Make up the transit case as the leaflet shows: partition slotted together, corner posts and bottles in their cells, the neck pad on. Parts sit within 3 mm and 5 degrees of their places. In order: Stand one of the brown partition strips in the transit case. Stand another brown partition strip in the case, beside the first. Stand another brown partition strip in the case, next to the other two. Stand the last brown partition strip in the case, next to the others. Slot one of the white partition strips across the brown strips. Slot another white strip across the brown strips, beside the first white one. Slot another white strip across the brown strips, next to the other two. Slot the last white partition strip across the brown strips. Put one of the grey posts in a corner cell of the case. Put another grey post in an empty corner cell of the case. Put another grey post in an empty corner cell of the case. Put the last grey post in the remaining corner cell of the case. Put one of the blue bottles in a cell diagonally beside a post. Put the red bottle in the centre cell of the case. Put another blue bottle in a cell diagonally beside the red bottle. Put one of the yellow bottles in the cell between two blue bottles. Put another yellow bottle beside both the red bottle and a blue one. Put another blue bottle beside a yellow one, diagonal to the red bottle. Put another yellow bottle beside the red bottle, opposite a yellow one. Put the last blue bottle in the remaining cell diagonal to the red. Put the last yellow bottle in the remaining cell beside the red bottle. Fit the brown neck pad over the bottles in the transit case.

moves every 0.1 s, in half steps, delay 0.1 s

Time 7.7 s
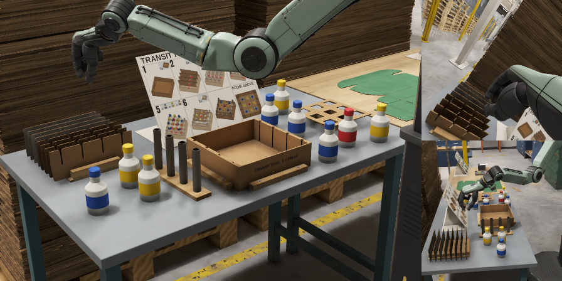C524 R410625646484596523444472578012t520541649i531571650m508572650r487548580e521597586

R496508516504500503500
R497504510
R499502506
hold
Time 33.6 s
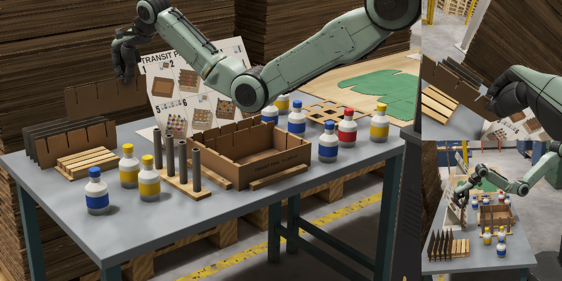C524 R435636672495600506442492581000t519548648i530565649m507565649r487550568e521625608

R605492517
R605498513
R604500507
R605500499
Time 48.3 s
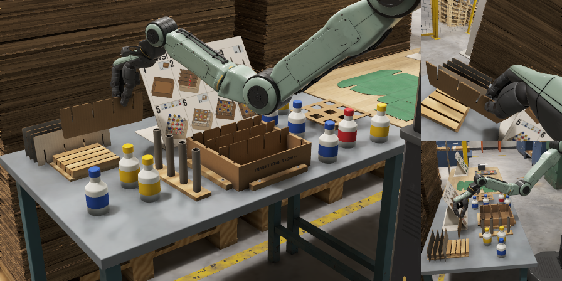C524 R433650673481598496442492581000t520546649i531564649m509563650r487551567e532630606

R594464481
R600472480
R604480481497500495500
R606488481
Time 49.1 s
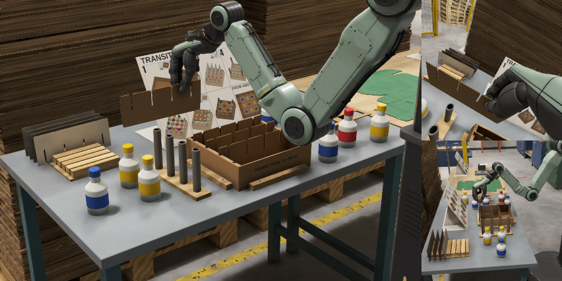C524 R478641663481598496442493581000t520546649i531564649m509563650r487551567e556648599

R606500481
R606500479
R606502479
R606504481
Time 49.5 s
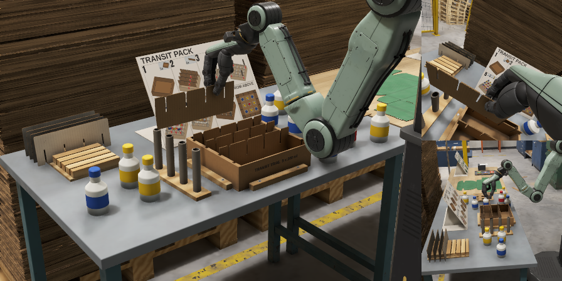C524 R502641658481598496442493581000t520546649i531564649m509563650r487551567e569653593

R606506481
R606514481
R604526481498502498500
R598538482
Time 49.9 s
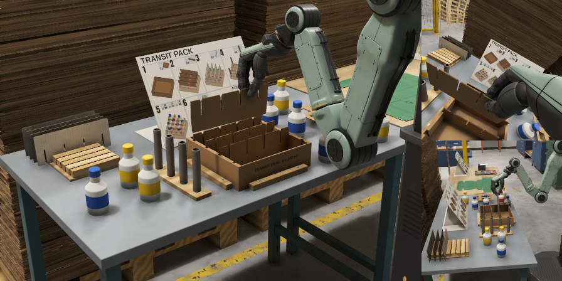C524 R525643654482598496442493581000t520546649i531564649m509563650r487551567e582657584

R587550483t501514495i499495498m498491495
R575554487
R554546490
R531530494
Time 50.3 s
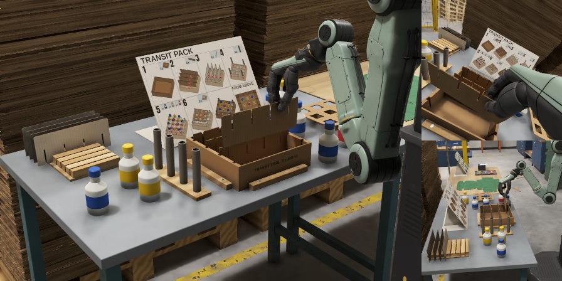C524 R544654650482598495443493582000t520546648i531564650m507562649r487551567e589660569

R512514498
hold
hold
hold
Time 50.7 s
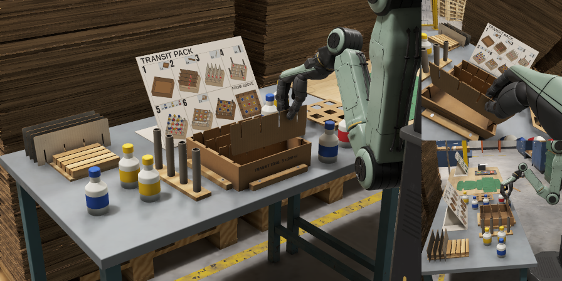C524 R546657649482598495443494582000t520546648i531564650m507562649r487551567e589660567

R500504500500496500500
R500506502500494502500
R498508502498494502500
R498508502498492502500
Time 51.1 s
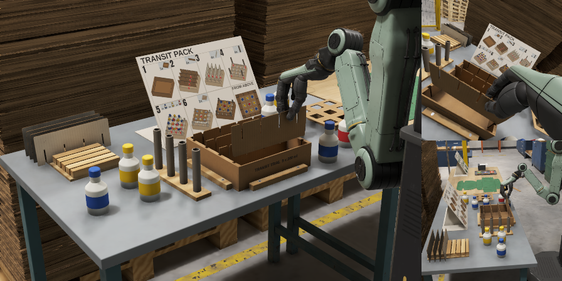C524 R546658649482598494440494580000t520546648i531564650m507562649r487551567e589660567

R498514500500494502500
R500520500500496500500
R500524500500498500500
R500526500
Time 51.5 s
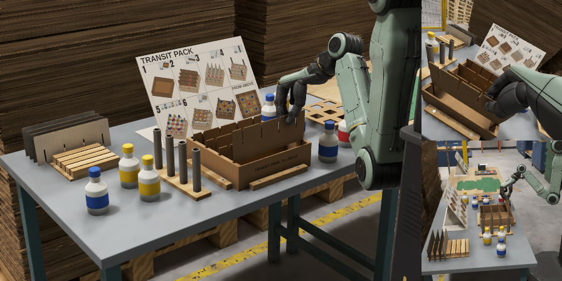C524 R546662650482598493437494578000t520546648i531564650m507562649r487551567e590660565

R500534500
R500544500
R500550500
R500554498t500514495m500492496
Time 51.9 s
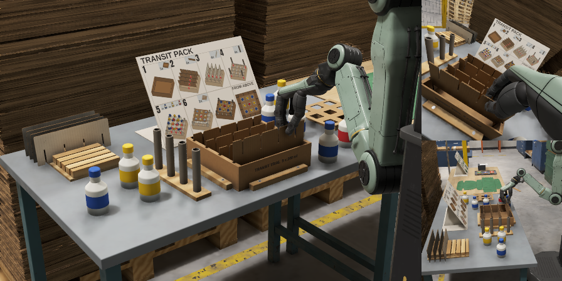C524 R546670650482598493437494578000t520546648i531564650m507562649r487551567e590660561

R500544498
R500530500
R500514500
hold
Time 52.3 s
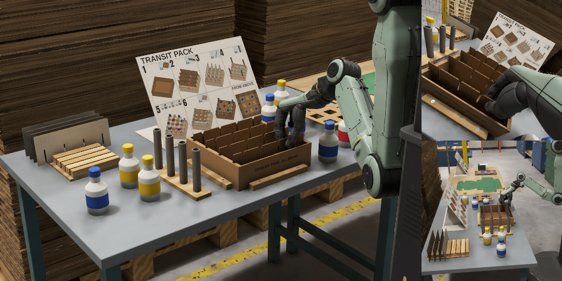C524 R546679650481598493437494578000t520546648i531564650m508562649r487551567e591659555

hold
R500500500
Rt500510497i499495498m499494497
Rt500504499i500498499m500498499
R500498500t500499500i500501500m500501500
hold
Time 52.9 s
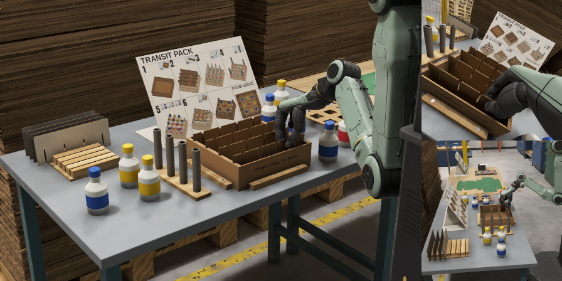C524 R546678650481598493437494578000t520545649i531565650m508563650r487551567e591659555

Rt500499500i500501500m500501500
Ri500501500m500501500
Rt500497500i500503500m500503500
Rt500495500i500505500m500507500r500499504
R500496500t500496500r500497507
R500478500t500499500i500503500r500497508
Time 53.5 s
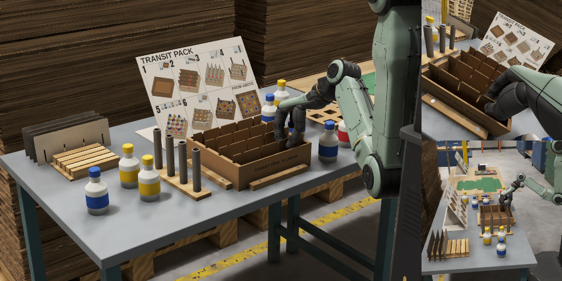C524 R546678650481598493437494578009t520541649i531569650m508569650r487550569e591659555

R500458500r500499507
R500434502502500498500m500501500r500500505
R492420501503500496500r500500504
R461432502503502492500
